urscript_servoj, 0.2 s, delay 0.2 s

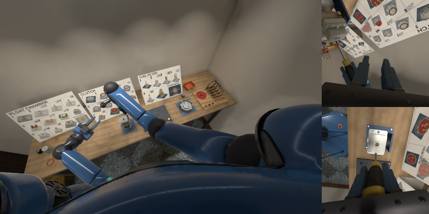R joints -40 42 67 0 -110 102, 526 157 271, 0 -1 -100, 89 46 -1, 30. L joints 46 -5 109 71 -82 -108, 485 338 276, 82 -49 -28, 56 62 55, 28. Torso joints 842. Base. Camera 98 -15 914, 53 -11 -84, -21 -98 0
servoj([-0.6962, 0.7389, 1.1733, -0.0028, -1.9196, 1.7877]) # right
rq_move(173) # right
servoj([0.8087, -0.0952, 1.9005, 1.2365, -1.4272, -1.8899]) # left
rq_move(178) # left
set_torso([0.842])
set_base([0.000, 0.000, 0.0000])

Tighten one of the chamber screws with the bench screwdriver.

servoj([-0.6934, 0.7420, 1.1805, 0.0079, -1.9323, 2.3377]) # right
rq_move(254) # right
servoj([0.8092, -0.0954, 1.9013, 1.2368, -1.4279, -1.8894]) # left
set_base([0.000, 0.000, -0.0001])
